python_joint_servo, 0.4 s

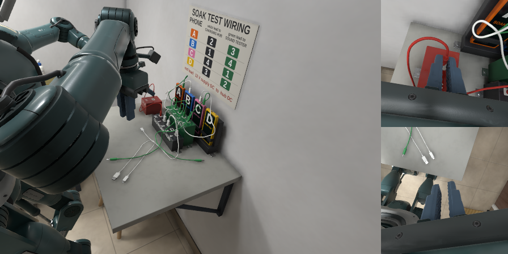R joints 136 59 -103 124 -59 96 -142, 331 -217 312, 6 3 -100, 44 -90 0, 13. L joints 100 52 -120 104 -145 45 -97, 603 267 110, 76 0 -65, 1 -100 0, 8. Torso joints 412. Base. Camera 192 -689 606, 49 68 -55, 85 -51 14
right.servo_j([2.370, 1.021, -1.802, 2.158, -1.025, 1.673, -2.470])
right.gripper.move(0.013)
left.servo_j([1.745, 0.915, -2.098, 1.817, -2.524, 0.792, -1.685])
left.gripper.move(0.008)
torso.move(0.412)
base.move(0.000, 0.000, 0.000)

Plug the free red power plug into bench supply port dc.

left.servo_j([1.726, 0.913, -2.096, 1.806, -2.544, 0.785, -1.674])
left.gripper.move(0.000)
